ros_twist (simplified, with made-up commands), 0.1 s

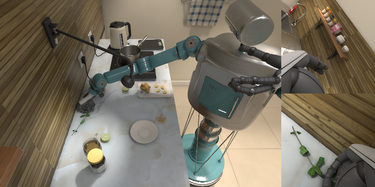R 617 -543 -5, 15 22 -96, 84 -55 0, 0, tips 18 40 106, 19 52 107, 6 44 70. L 439 96 582, 32 -95 3, -91 -30 28, 96, tips 15 12 123, 21 -106 124, 4 -106 125. Camera 882 185 849, -50 -51 -70, -71 70 0

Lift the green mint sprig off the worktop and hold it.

right_twist: {linear: {x: 0.000, y: -0.001, z: 0.010}, angular: {x: 0.00, y: 0.00, z: 0.00}}
right_gripper: {position: 0.000}
right_thumb: {thumb_x: 0.000, thumb_y: 0.000, thumb_z: 0.000}
right_index: {index_x: 0.000, index_y: 0.000, index_z: 0.000}
right_middle: {middle_x: 0.000, middle_y: 0.000, middle_z: 0.000}
left_twist: {linear: {x: 0.000, y: 0.000, z: 0.000}, angular: {x: 0.00, y: 0.00, z: 0.00}}
left_gripper: {position: 0.096}
left_thumb: {thumb_x: 0.000, thumb_y: 0.000, thumb_z: 0.000}
left_index: {index_x: 0.000, index_y: 0.000, index_z: 0.000}
left_middle: {middle_x: 0.000, middle_y: 0.000, middle_z: 0.000}
